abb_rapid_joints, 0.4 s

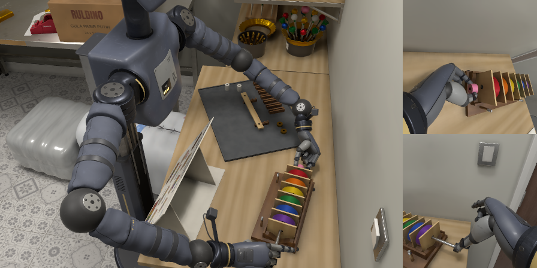R joints 85 77 -126 98 -107 -22 -137, 546 -338 187, 36 60 -71, 91 -5 42, 72, tips 15 -12 123, 15 105 124, 6 43 75, -10 40 66, -21 39 60. L joints 39 33 -56 67 100 -43 33, 571 90 67, -28 -87 -41, -87 5 50, 11, tips 15 -28 124, 15 -64 126, 6 -45 63, -10 -43 56, -22 -42 51. Torso joints 845. Base. Camera 595 -914 1170, -27 67 -69, 94 33 -4
T_ROB_R: MoveAbsJ [85.1,76.6,-125.9,98.0,-106.9,-21.7,-136.6], vmax, fine, tool0;
T_ROB_R: g_MoveTo 71.7;
T_ROB_R: Set_thumb [14.9,-12.4,122.9];
T_ROB_R: Set_index [15.1,105.5,123.6];
T_ROB_R: Set_middle [6.1,43.3,74.7];
T_ROB_R: Set_ring [-9.8,40.1,65.9];
T_ROB_R: Set_little [-21.0,39.3,59.6];
T_ROB_L: MoveAbsJ [38.8,32.9,-56.3,67.0,100.4,-43.3,32.8], vmax, fine, tool0;
T_ROB_L: g_MoveTo 11.2;
T_ROB_L: Set_thumb [15.1,-28.3,124.2];
T_ROB_L: Set_index [15.3,-64.2,125.7];
T_ROB_L: Set_middle [6.3,-44.8,62.9];
T_ROB_L: Set_ring [-10.2,-43.1,55.7];
T_ROB_L: Set_little [-22.1,-42.1,50.5];
Set_torso [845.1];
Set_base [0.0,0.0,0.0];

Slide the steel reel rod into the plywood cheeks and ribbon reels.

T_ROB_R: MoveAbsJ [73.0,70.4,-123.3,87.0,-108.0,-31.4,-135.3], vmax, fine, tool0;
T_ROB_R: g_MoveTo 42.6;
T_ROB_R: Set_thumb [15.1,6.7,124.4];
T_ROB_R: Set_index [15.1,80.6,125.4];
T_ROB_R: Set_middle [6.1,43.2,74.6];
T_ROB_R: Set_ring [-9.9,40.0,65.7];
T_ROB_R: Set_little [-20.7,39.4,59.7];
T_ROB_L: MoveAbsJ [38.9,32.9,-56.4,67.0,100.3,-43.3,32.8], vmax, fine, tool0;
T_ROB_L: g_MoveTo 0.0;
T_ROB_L: Set_thumb [15.7,-40.4,121.2];
T_ROB_L: Set_index [17.0,-51.9,122.3];
T_ROB_L: Set_ring [-10.5,-42.5,56.0];
T_ROB_L: Set_little [-21.3,-41.3,51.2];
Set_base [-0.2,0.0,0.0];
